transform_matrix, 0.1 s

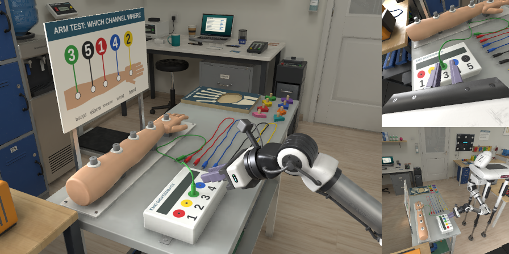R 653 341 112, 85 -4 -53, -4 -100 1, 22. Base. Camera 349 920 540, 48 -77 -42, -85 -53 0
matrix: 0.525 -0.045 0.850 0.653 -0.019 -0.999 -0.041 0.341 0.851 0.005 -0.525 0.112; gripper: 0.022
base: 0.000 0.000 0.000

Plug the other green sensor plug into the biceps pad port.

matrix: 0.607 -0.174 0.776 0.656 -0.102 -0.985 -0.142 0.333 0.788 0.007 -0.615 0.132
